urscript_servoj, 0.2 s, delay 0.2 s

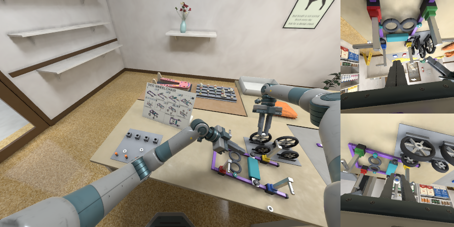R joints 90 44 -123 42 -61 107 4, 552 -555 161, -62 12 -77, -19 -98 0, 21. L joints 37 -9 -56 92 -116 66 -34, 425 -359 184, -20 -86 -47, 98 -22 -1, 0. Torso joints 806. Base. Head 0 43. Camera 138 -3 710, 73 0 -68, 0 -100 0
servoj([1.5691, 0.7676, -2.1535, 0.7416, -1.0710, 1.8720, 0.0784]) # right
rq_move(214) # right
servoj([0.6495, -0.1609, -0.9765, 1.6109, -2.0314, 1.1508, -0.5955]) # left
rq_move(255) # left
set_torso([0.806])
set_base([0.000, 0.000, 0.0000])
set_head([-0.0017, 0.7466])

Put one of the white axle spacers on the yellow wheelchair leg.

servoj([1.5570, 0.7531, -2.1528, 0.7081, -1.0696, 1.8789, 0.0609]) # right
rq_move(254) # right
servoj([0.6530, -0.1630, -0.9738, 1.5972, -2.0238, 1.1494, -0.6041]) # left
rq_move(245) # left
set_base([0.050, -0.014, -0.0014])
